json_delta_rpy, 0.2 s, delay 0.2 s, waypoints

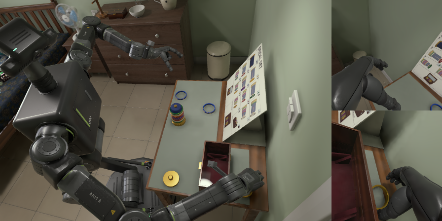R 613 -276 50, 0 1 -100, 86 51 1, 84, tips 15 -3 124, 21 96 125, 4 96 125, -12 97 122, -28 97 106. L 442 374 202, 58 -35 -74, -58 -81 -8, 95, tips 15 8 124, 24 -101 126, 6 -102 125, -10 -40 66, -21 -39 60. Camera 430 -557 915, -8 64 -76, 98 -9 -18

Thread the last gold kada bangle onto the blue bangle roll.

{"right": {"position": {"x": -0.4, "y": -0.2, "z": -9.8}, "rotation": {"roll": 0.6, "pitch": -0.1, "yaw": -0.6}, "thumb": {"thumb_x": 0.1, "thumb_y": -0.3, "thumb_z": 0.0}, "index": {"index_x": -0.1, "index_y": 0.0, "index_z": 0.0}, "middle": {"middle_x": 0.0, "middle_y": 0.2, "middle_z": 0.4}, "ring": {"ring_x": 0.0, "ring_y": -0.2, "ring_z": 0.0}, "little": {"little_x": -0.1, "little_y": -0.1, "little_z": 0.0}}, "left": {"position": {"x": -0.8, "y": -0.2, "z": -0.2}, "thumb": {"thumb_x": 0.1, "thumb_y": 0.0, "thumb_z": 0.2}, "index": {"index_x": -0.1, "index_y": 0.1, "index_z": 0.0}, "middle": {"middle_x": -0.1, "middle_y": 0.0, "middle_z": 0.0}, "ring": {"ring_x": 0.0, "ring_y": 0.0, "ring_z": -0.1}, "little": {"little_x": 0.2, "little_y": 0.0, "little_z": 0.1}}}
